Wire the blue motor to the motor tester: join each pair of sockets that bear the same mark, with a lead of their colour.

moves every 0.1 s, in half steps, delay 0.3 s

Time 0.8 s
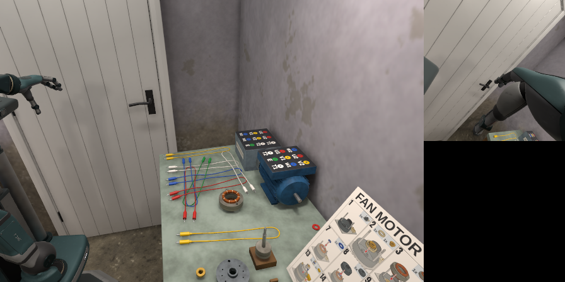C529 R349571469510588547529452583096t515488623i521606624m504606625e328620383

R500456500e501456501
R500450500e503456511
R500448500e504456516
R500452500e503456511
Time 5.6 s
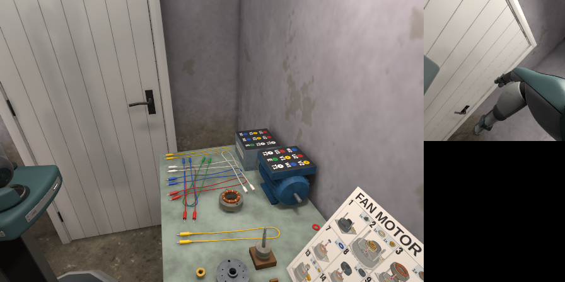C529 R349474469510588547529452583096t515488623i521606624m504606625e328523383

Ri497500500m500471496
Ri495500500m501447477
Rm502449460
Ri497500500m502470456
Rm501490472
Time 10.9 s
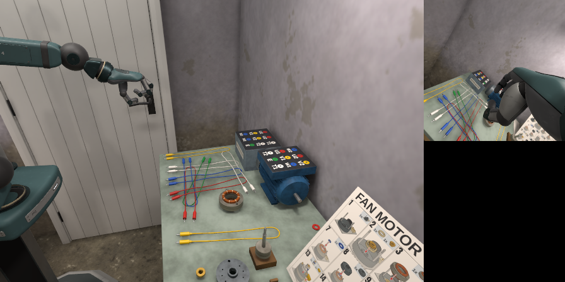C529 R444574448525596511590472534011t517528606i517566608m506543574e324521396

R510548453497510503500
R506548452497510503500
R501548450499512501500
R501548450500512503500
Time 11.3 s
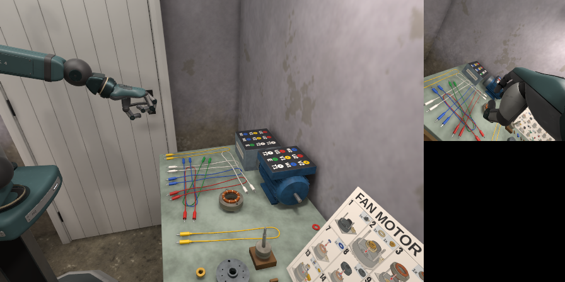C529 R446584439524597508593474528011t517528606i517566608m506543574e326521397

R497548452499510504500
R494546452497510503500
R490546451499510501500
R490546451499512501500
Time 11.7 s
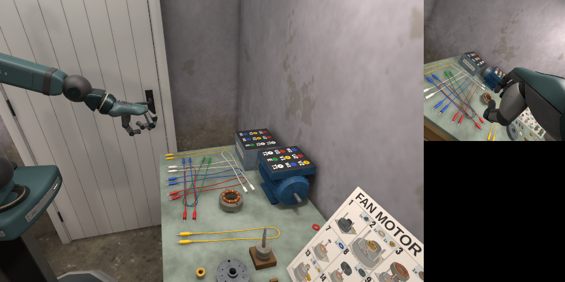C529 R446596428522597506595477519011t517528606i517566608m506543574e326521398

R490546451499512501500
R490546451499512504500
R489546449499512504500
R489546449497512503500
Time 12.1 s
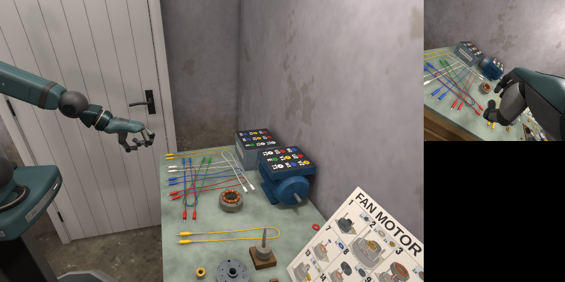C529 R444606418522598503597478511011t517528606i517566608m506543574e326521399

R489546449499512501500
R490542453499512501500
R493526470
R496510487499502501500
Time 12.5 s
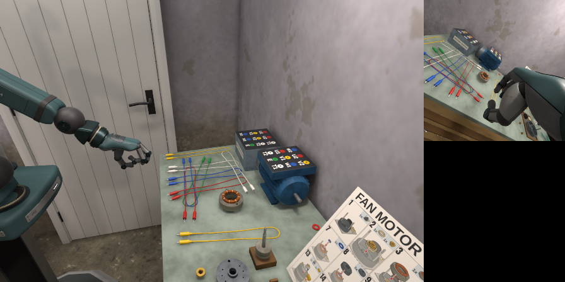C529 R441614409520598501598480504011t517528606i517566608m506543574e329521399

hold
hold
R501498499
R501492499
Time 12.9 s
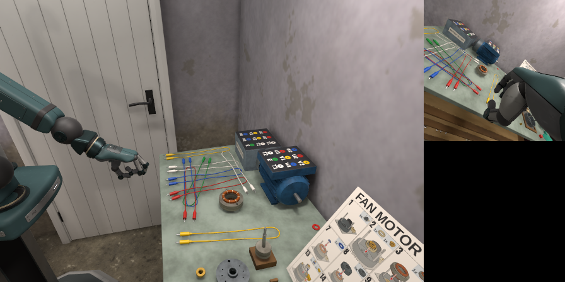C529 R440618405519598500598481501011t517528606i517566608m506543574e330521400

R500482500e500482500
R500470500e503466500
R500458500e503456500
R500450500e494456500
R500446500e493458499
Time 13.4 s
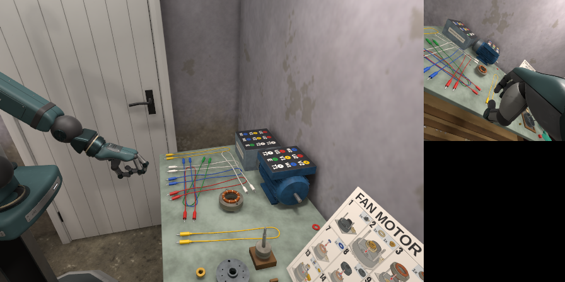C529 R440614405519598500598481501011t517528606i517566608m506543574e330517400

R500452500e497458500
R500458500e500458500
R500460500e500458500
R500458500e500458500
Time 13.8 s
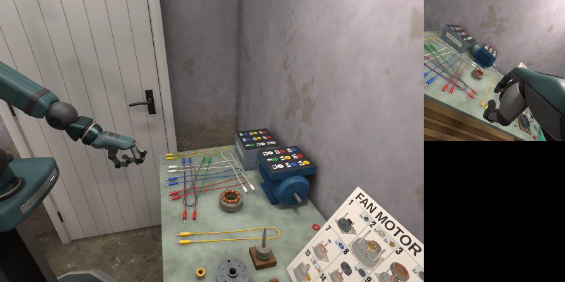C529 R440603405519598500598481501011t517528606i517566608m506543574e329508400

R500458500e500458500
R500458500e500458500
R500460500e501458501
R500458500e500458500
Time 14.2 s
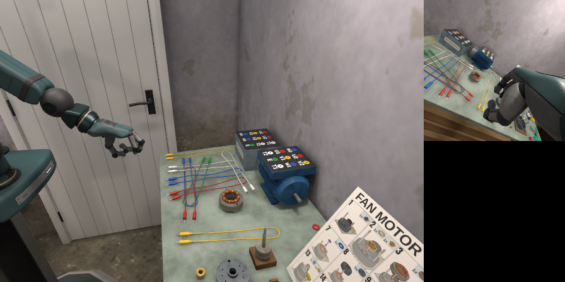C529 R440594405519598500598481501011t517528606i517566608m506543574e329499400

R500460500e500458500
R500460500e503458500
R500460500e503456500
R500466500e506456500
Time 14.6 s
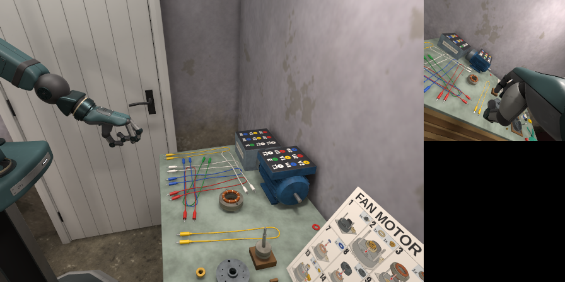C529 R440586405519598500598481501011t517528606i517566608m506543574e329490400

R500476500e508464500
hold
hold
hold
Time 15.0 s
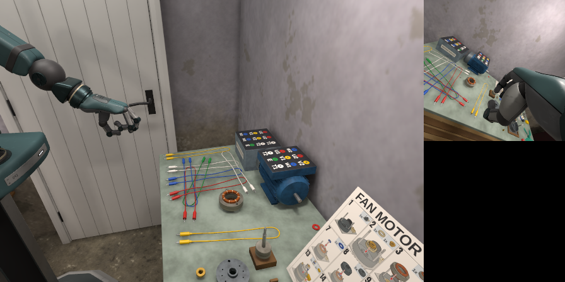C529 R440578405519598500598481501011t517528606i517566608m506543574e330481400

hold
hold
hold
B500500505
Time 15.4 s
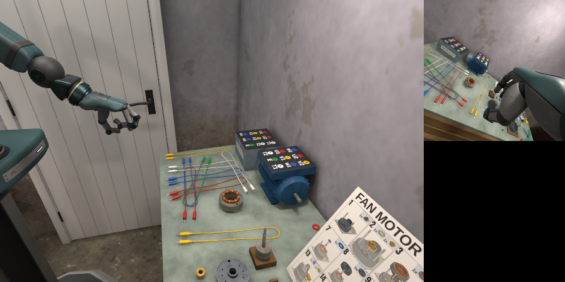C529 R440578405519598500598481501011t517528606i517566608m506543574e330481400

B500500515
B500500527
B500500538
B500500548
R499500501 B500500557
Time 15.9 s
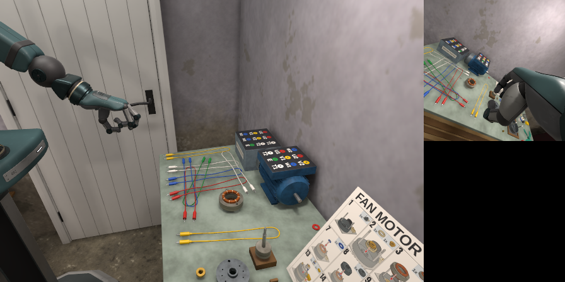C529 R440578408519598501598481504011t517528606i517566608m506543574e330481400

B500500565
B500500571
R501498501 B500500575
B500500578
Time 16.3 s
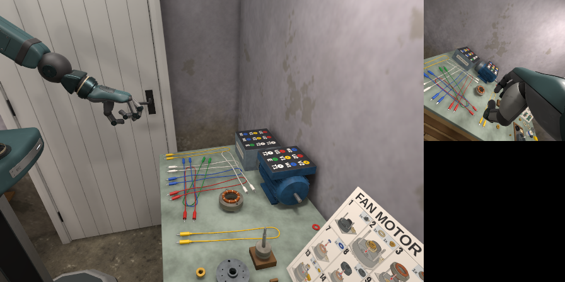C529 R437578429519598504596481521011t517528606i517566608m506543574e330481402

B500500579
B500500579
B500500578
B500500574
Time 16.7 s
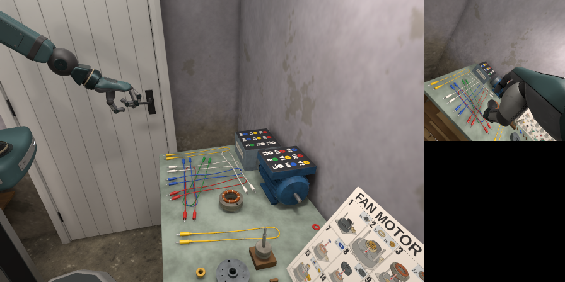C529 R428578453517598508590481540011t517528606i517566608m506543574e329481405

B500500567
B500500561
B500500552
B500500543
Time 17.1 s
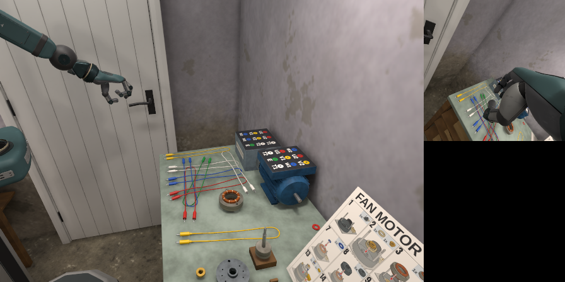C529 R411578478515598512577481561011t517528606i517566608m506543574e327481407

R500500500 B500500532
B500500521
R501500499 B500500510
B505500501
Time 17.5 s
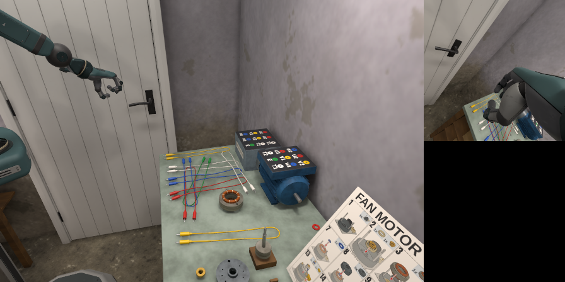C529 R400578490513598514568481571011t517528606i517566608m506543574e326481408

B515500495
B528500491
B540500489
B550499486
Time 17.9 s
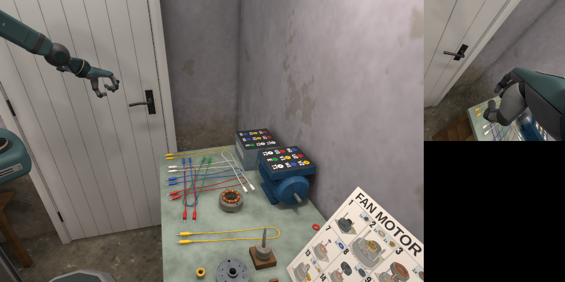C529 R399578492513598514567481572011t517528606i517566608m506543574e328481410

B557499483
B562499483
B565499484
B565499483
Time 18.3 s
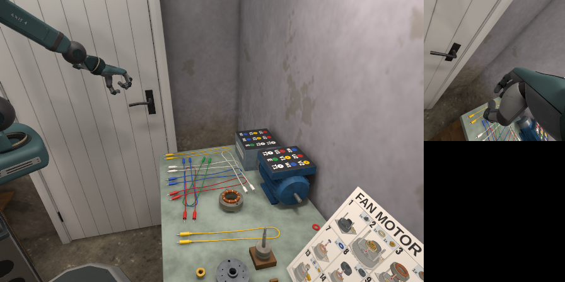C529 R418578504514598513570481569011t517528606i517566608m506543574e342481424

B561499484
B556499485
B548499487
B538499490
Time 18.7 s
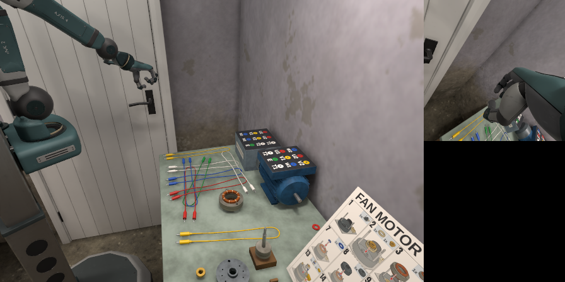C529 R439578518514598513573481565011t517528606i517566608m506543574e361481443

B526500494
B514500498
hold
hold
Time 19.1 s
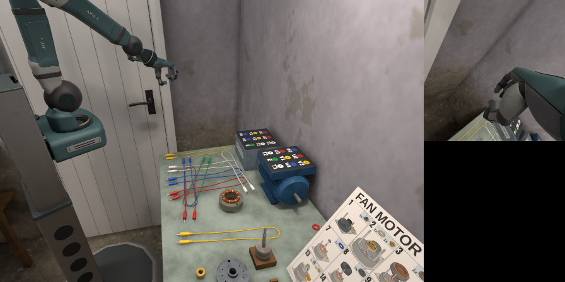C529 R457578528514598512576481563011t517528606i517566608m506543574e374481455

hold
hold
R504502499t500501500i500499500
R516510479499504499500i500498500
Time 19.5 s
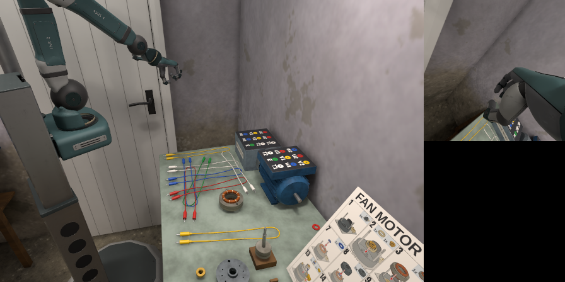C529 R457578528515598512576481563011t517528606i517566608m506543574e375481455

R528520460497508494500t501505498i501495498m500500498
R537524452497510494500t500502499i500498499m500501500
R538524450494510494500t501506498i501495498m500500498
R538524448494510494500t500499501i500499501m500500501
